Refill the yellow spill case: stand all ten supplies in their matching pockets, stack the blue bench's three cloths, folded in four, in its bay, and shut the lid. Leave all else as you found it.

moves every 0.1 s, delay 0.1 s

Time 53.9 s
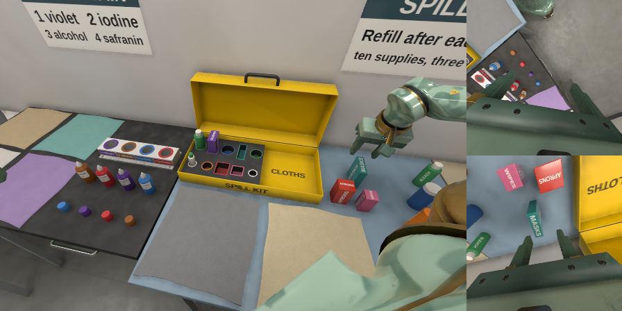C546 R598611359506597525403500524049e625531285 L394565292501600500415501447110e375525223 E469546

R507513498500501500500
R504507500
hold
hold
hold
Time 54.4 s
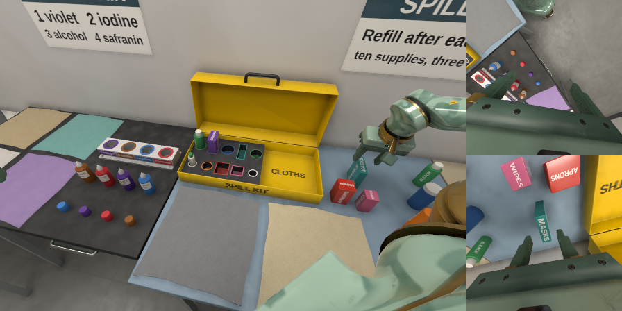C546 R601616358506597525403500525049e625532285 L395565291501600500415501447110e376525223 E469546

hold
R500506501500500500494
R501513502
R501518502
R501519501500500500495
R500517500
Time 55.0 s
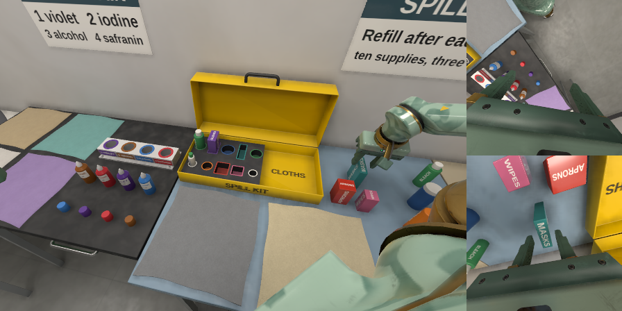C546 R601623359506597525403500525038e624534289 L395565291501600500415501447110e376525223 E469546

R500513499
R500507499
R500503499
hold
hold
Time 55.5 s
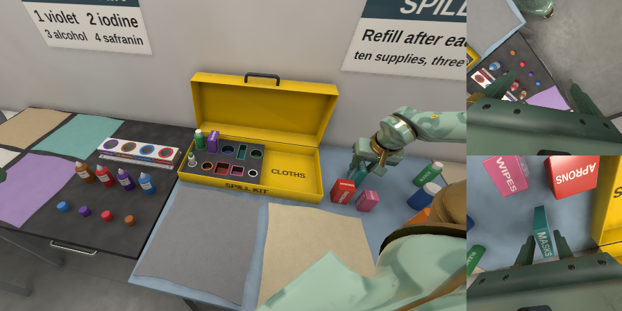C546 R601627359506597525403500525038e623535290 L395565291501600500415501447110e376525223 E469546

R500499500500500500494
hold
R500499500500500500494
hold
R500500500500500500494
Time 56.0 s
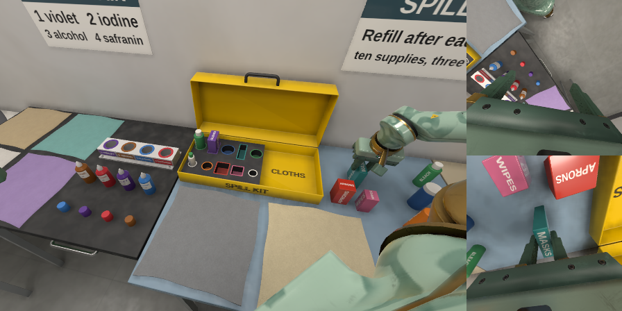C546 R601627359506597525403500525026e623534290 L395565291501600500415501447110e376525223 E469546

hold
R500500499500500500494
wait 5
R500501500
hold
hold
hold
R500495500
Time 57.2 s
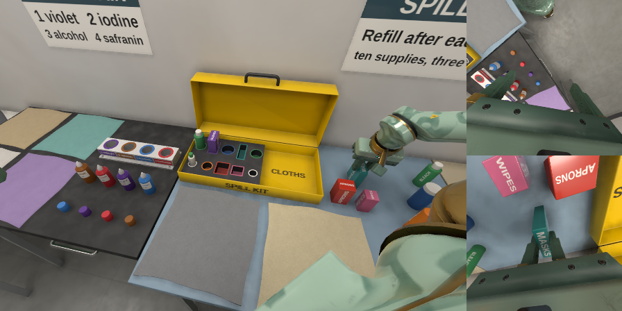C546 R601627359506597525403500525021e623535290 L395565292501600500415501447110e376525223 E469546

R500487500
R499478500
R496472500e504497489
R488468502
R479467504
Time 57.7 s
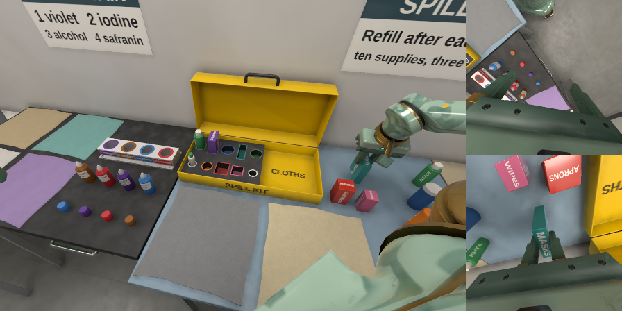C546 R598615360506597525403500525021e624533287 L394566292501600500415501447110e375525223 E469546

R469475506500499500500
R460484508
R455493510500499500500
R453498510500499500500
R452500510500498500500
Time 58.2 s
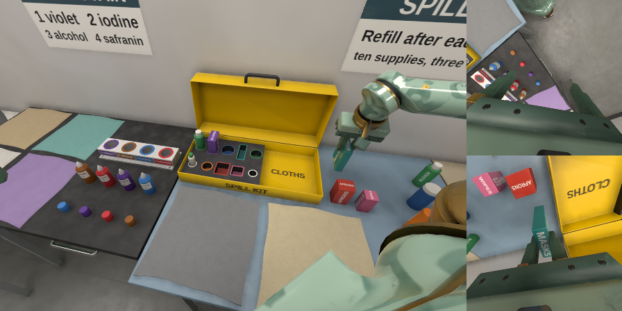C546 R578608364506597525403500524021e620536297 L394566292501600500415500447110e375525223 E469546

R451500509
R451500509500498500500
R452500510
R452500511501499500500
R452500511501499500500
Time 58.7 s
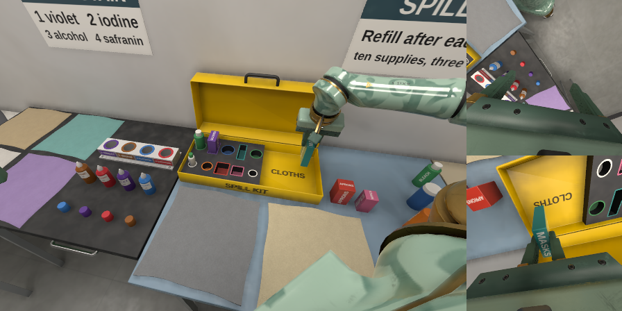C546 R552608369506597525402500522021e608544315 L394566292501600500415500447110e375525223 E469546

R453500514
R454500516500499500500e464509529
R454500517
R455500518501499500500
R456501518
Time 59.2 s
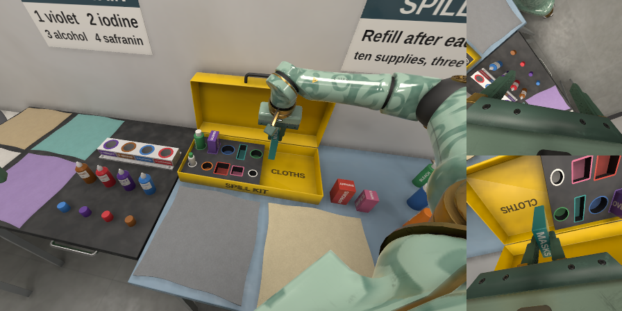C546 R527609377505597525402500520021e588549330 L394566292501600500415500447110e376525223 E469546

R457501517500499501500
R463504515500499501500
R471507512
R480512508501499500500
R487514505
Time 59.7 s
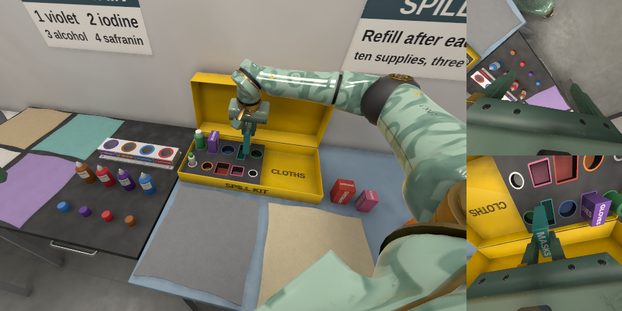C546 R509612384505597525402500519021e570552336 L395566292501600500415501447110e376525223 E469546

R493514503
R496512502
R499508501
hold
hold
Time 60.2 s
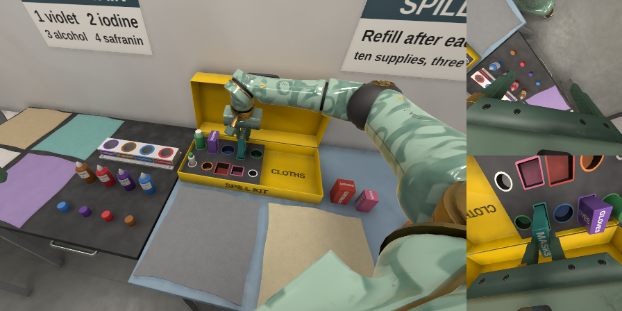C546 R507617385505597525402500519021e567555336 L394566292501600500415501447110e376525223 E469546

hold
R500499499
hold
R500498499
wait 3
R500500501
R500501501
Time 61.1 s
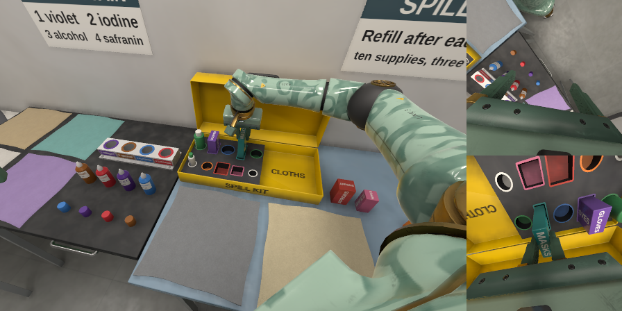C546 R507617385505597525402500519021e567554336 L394566292501600500415501447110e376525223 E469546

R500502500
R500503500
R501503500
R501504499
R500505499
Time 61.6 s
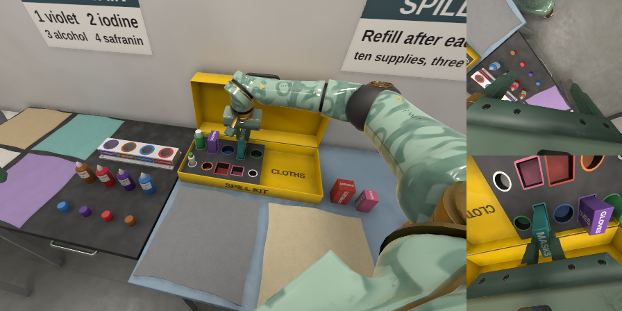C546 R507619386505597525402500519021e567555336 L394566292501600500415501447110e376525223 E469546

R500507500
R500508500
R501508500
R500508499
R500508499
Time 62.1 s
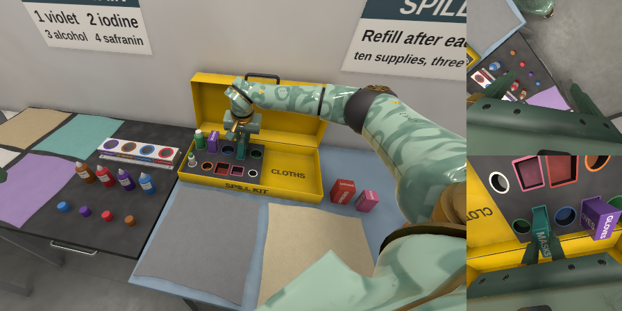C546 R507623386505597525402500519021e566557336 L394566292501600500415501447110e376525223 E469546

R500507499
R500505500
R500503500
hold
hold
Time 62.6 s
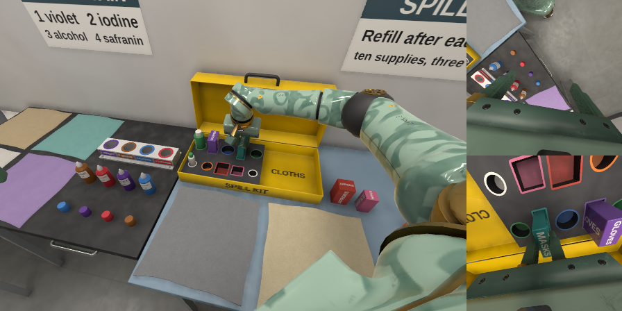C546 R507626386505597525402500519021e565559336 L394566292501600500415501447110e376525223 E469546

R500500499500500500513
hold
hold
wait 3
R501492500
R501485500
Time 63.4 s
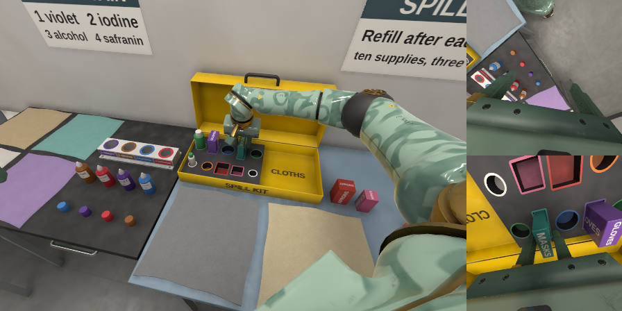C546 R507626385505597525402500519034e566558336 L394566292501600500415501447110e376525223 E469546

R502477498
R505472495500500500503
R513469490500501500500
R521471484
R530479480500503500500
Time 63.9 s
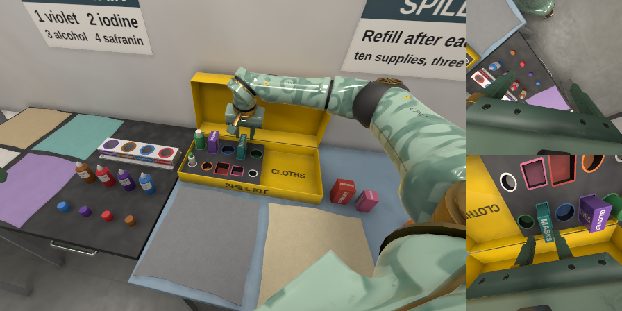C546 R511612383505597525402500519037e574551335 L395566292501600500415501447110e376525223 E469546

R538488480499505500505
R543495481499506499500
R545498481499506499504
R546499481500507500500
R547499481500507500503
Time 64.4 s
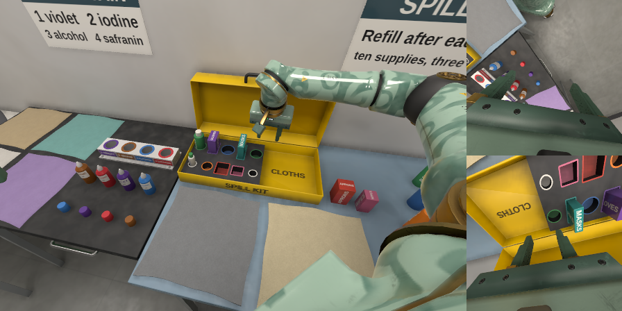C546 R531607373507597525404500528046e594547326 L394566292501600500415501447110e376525223 E469546

R547499481499507500500
R546500481499507499504
R546500482500507499500
R546499482500507500500
R546499482499507500500
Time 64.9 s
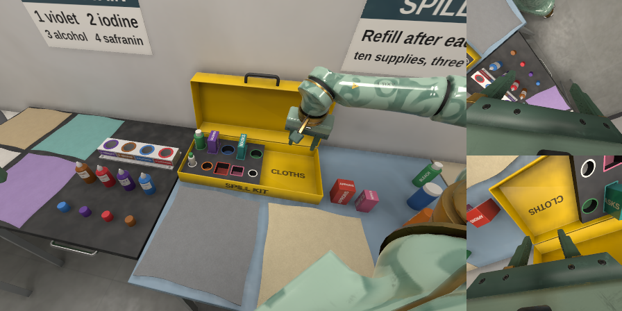C546 R555607364510596524408500540053e612541310 L394566292501600500415501447110e376525223 E469546

R545499482499507500505
R545500483500508500500
R546500484500508500500
R547501484500508500500
R546501483500508500504
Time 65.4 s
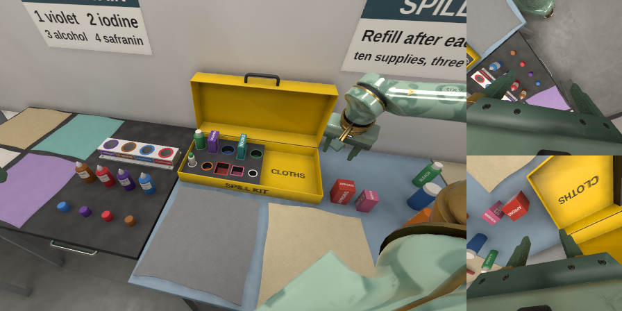C546 R580607355513597522414499552058e623533292 L394566292501600500415501447110e376525223 E469546

R546500484500508500500e511491465
R546500484499507499500e509493467
R546501484499507500500e507493468
R546501484500508500504e505492469
R546500484500508500500e503494472
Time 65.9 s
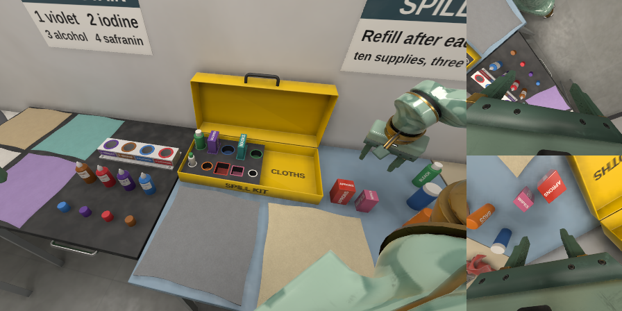C546 R604608347516597520422500563066e627529274 L394566292501600500415501447110e375525223 E469546

R546500484500508499500e502495474
R545501485500508500500e501495478
R544501485500507500504e501498479
R540502486500506500500
R534504489500506499500
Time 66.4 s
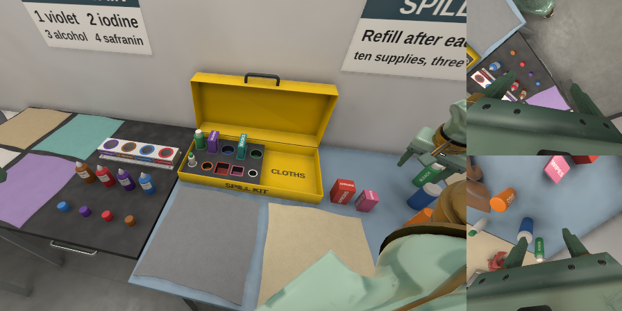C546 R628608339518597518432500573070e628527262 L394566292501600500415501447110e375525223 E469546

R527508492500504499500
R521511494500502500500
R514512497500501500500
R509511499
R504507500
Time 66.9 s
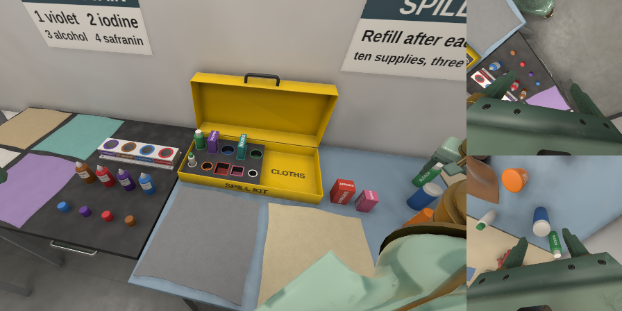C546 R640613336519597516435500576070e628529261 L394566292501600500415501447110e375525223 E469546

hold
hold
R500499499
R501500499500500500494
R502506500
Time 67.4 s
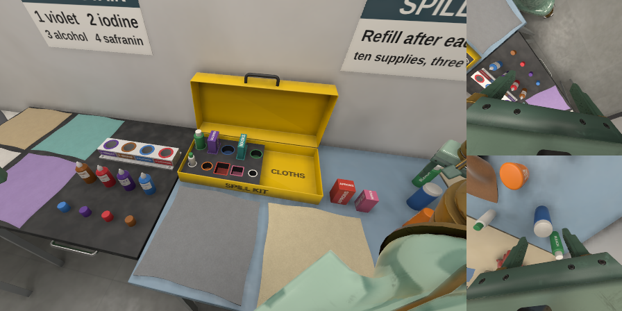C546 R641614335520597516435500576068e628529262 L394566292501600500415501447110e375525223 E469546

R503512501e501509502
R502516500500500500495
R501518500500500500494
R500517500
R500514500
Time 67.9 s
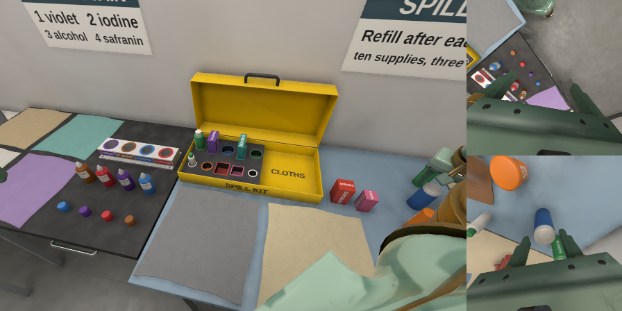C546 R642623336519597516435500576058e629533264 L394566292501600500415501447110e375525223 E469546

R500508499
hold
hold
hold
R500499500500501500494
hold
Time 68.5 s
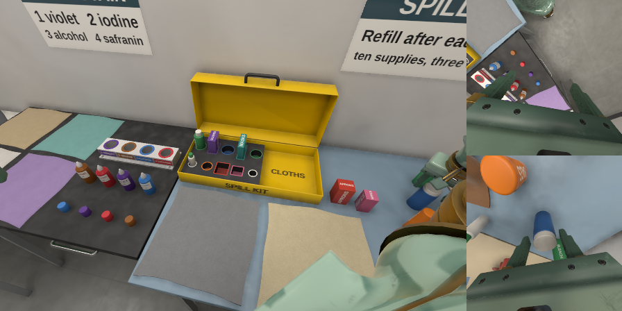C546 R642625336520597516435500576058e629534265 L394566292501600500415501447110e375525223 E469546

R500500500500500500494
hold
R500500500500500500494
hold
R500499499501500500494
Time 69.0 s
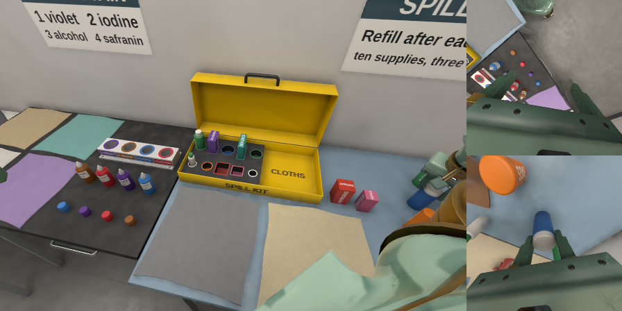C546 R642625336520597516436500577042e629534265 L394566292501600500415501447110e375525223 E469546

hold
hold
hold
R501494500
R501487500
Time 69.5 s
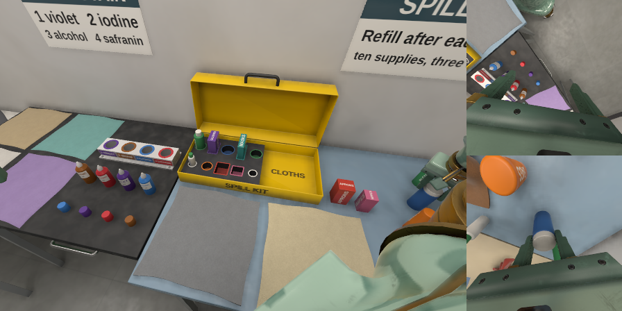C546 R642625336520597517436500577042e629534264 L394566292501600500415501447110e375525223 E469546

R500479500e499492493
R499472500e499491491
R497465501e499489492
R494461503e498485494
R487462507499499500500e498485499
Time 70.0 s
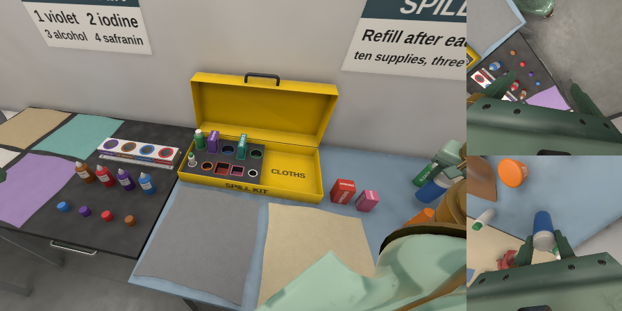C546 R641611336520597517436500577042e628528260 L394566292501600500415501447110e375525223 E469546

R479466510499498500500
R469478512500496500500
R461490513500495500500
R456496514500494500500
R454499513500493500500e500504518
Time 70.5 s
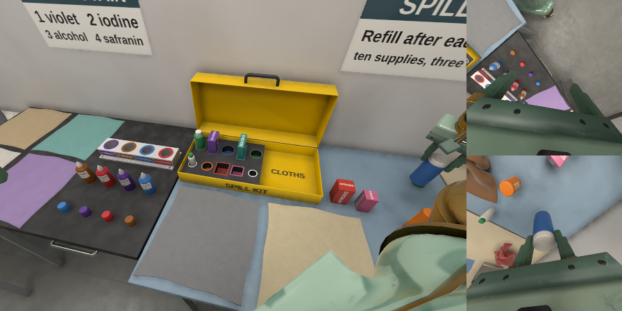C546 R626598342519597518432500573042e627523265 L394566292501600500415501447110e375525223 E469546

R455499513500492500500
R455499513500493501500
R454499513500493501500
R454499513500493500500
R455499513500493500500e495511530
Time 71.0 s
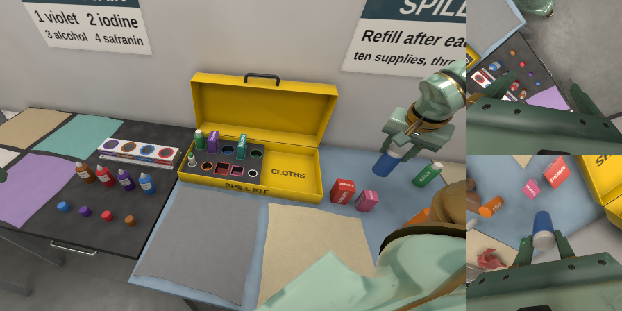C546 R599598350516597520422500562042e626526279 L394566292501600500415500447110e375525223 E469546

R455499513500492500500
R455499514500492500500
R454499513500493500500
R454499513501493501500
R454499512501493501500
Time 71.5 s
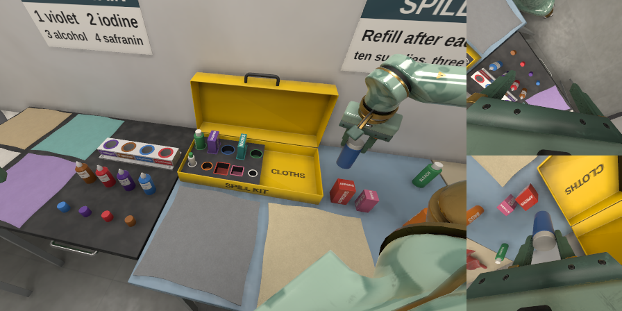C546 R577598356514597522415501553042e620533296 L394565292501600500415500447110e375525223 E469546

R454499512500493500500
R454499512500493500500
R454500512500493500500
R453499511501493500500
R453499511501493500500
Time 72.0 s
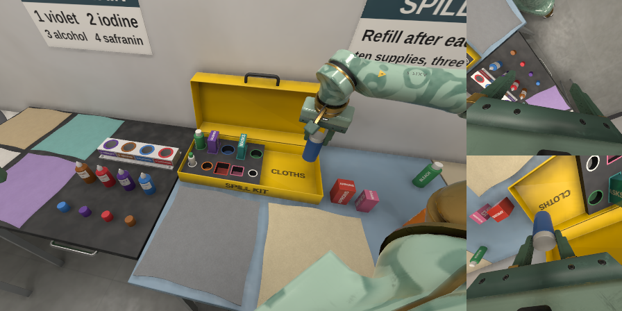C546 R553598362511597523409500541042e608544315 L394565292501600500415500447110e376525223 E469546

R454499511500493501500e466512530
R454499511500493501500
R454499511501493500500
R454499511501493500500
R454499512501493500500
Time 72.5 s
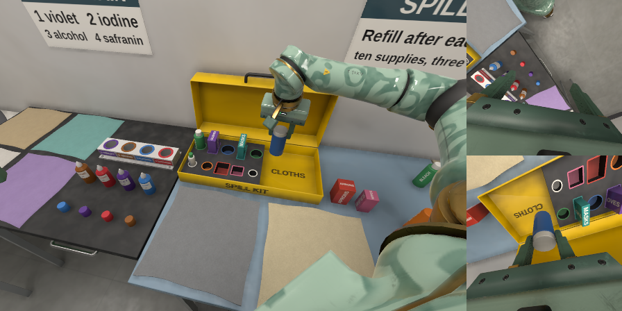C546 R528598368508597525405500530042e589549329 L395565292501600500415500447110e376525223 E469546

R454499511500493501500
R454500512500494501500e461499516
R457502517501495501500e461495514
R462504522501497500500e460493512
R467507526
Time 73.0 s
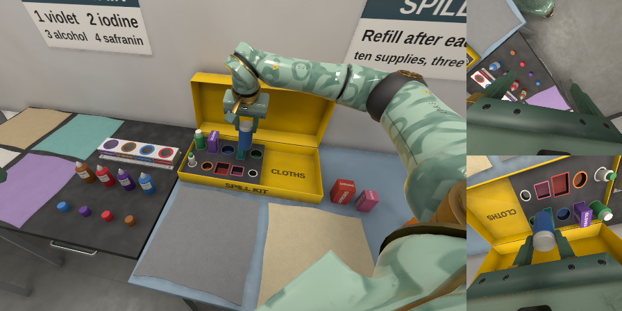C546 R504599376505597525402500519042e567548337 L394566292501600500415500447110e376525223 E469546

R473510527
R483517522e476504502
R492523516e486506500
R499524510
R501522506
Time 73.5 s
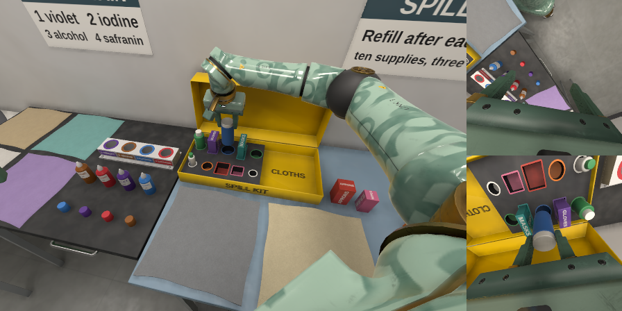C546 R493609387505597525402500519042e554551339 L395566292501600500415501447110e376525223 E469546

R501518502
R501514500
hold
R501502500
hold
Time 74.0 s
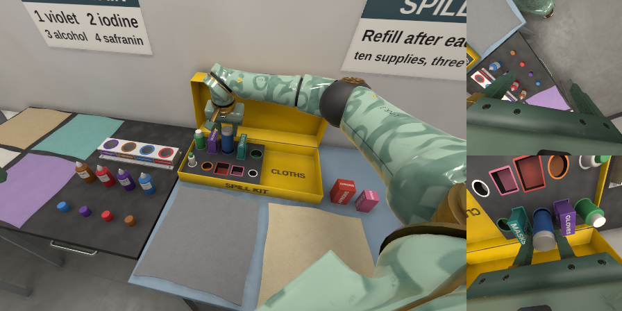C546 R494615388505597526402500519042e554554338 L394566292501600500415501447110e376525223 E469546

hold
R501499499
R501500499
R501502500
R501503500
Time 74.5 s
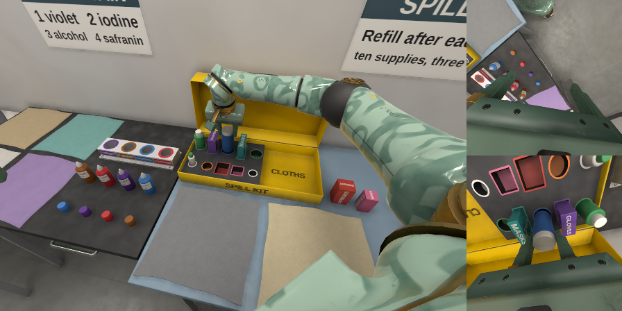C546 R494615388505597526402500519042e554554338 L394566292501600500415501447110e376525223 E469546

R500503499
R500504499
R500505500
R501506500
R500507499
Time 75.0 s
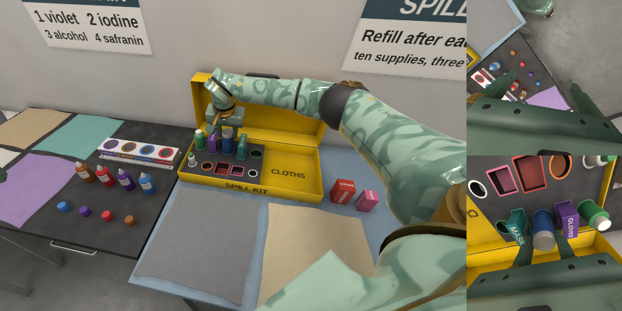C546 R494618388505597526402500519042e553556338 L394566292501600500415501447110e376525223 E469546

R500508499
R500508499
R500507500
R500506500
R500505499
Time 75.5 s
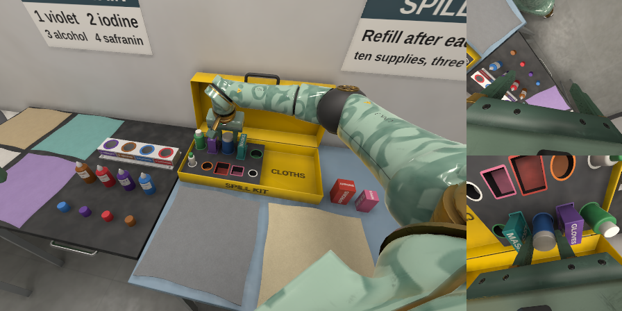C546 R494623388505597526402500519042e553558337 L394566292501600500415501447110e376525223 E469546

R500503499
hold
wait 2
R500500500500500500510
R501500500500500500506
R501499499
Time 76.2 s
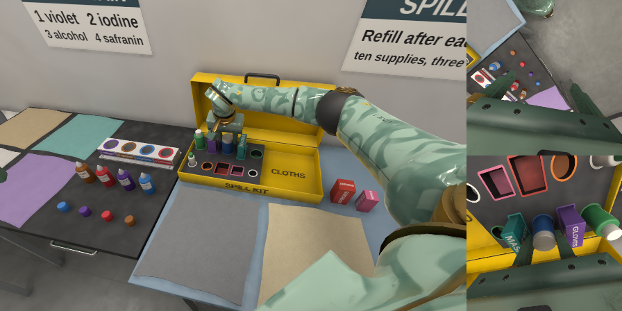C546 R494624388505597526402500519048e552559337 L394566292501600500415501447110e376525223 E469546

hold
hold
hold
R500493500
R500485499
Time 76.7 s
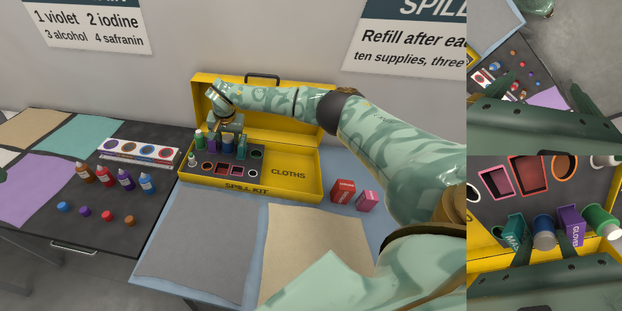C546 R494623388505597526402500519048e553558337 L394566292501600500415501447110e376525223 E469546

R502477497
R507472494500500500503
R516472488
R525476483500501500500
R535484482499503500500
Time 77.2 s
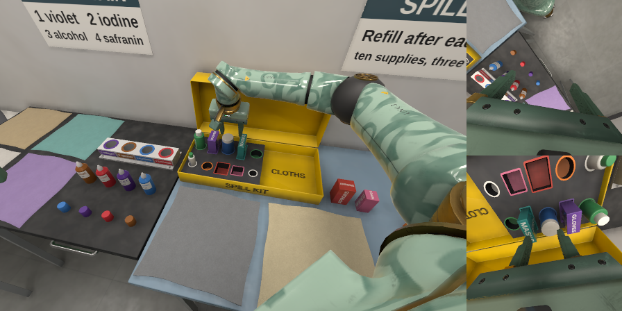C546 R500610383505596526402500519051e562551338 L395566292501600500415501447110e376525223 E469546

R543491483499505500500
R547496485499506500500
R548498486499506500500
R549499486499506500500
R549498486500506499503
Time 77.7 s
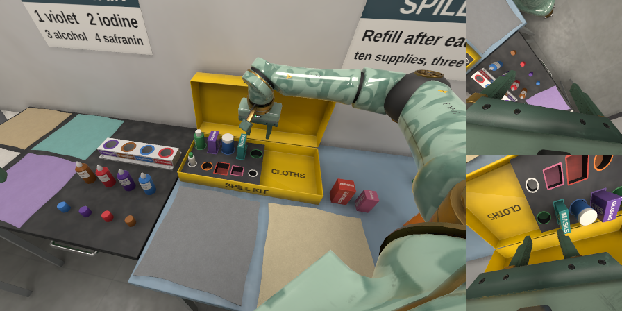C546 R526607375507597525404499529051e585548331 L394566292501600500415501447110e376525223 E469546

R549498486500506499500
R549499486499506500500
R548499486499506500500
R548498486499506500500
R548498486499506500500
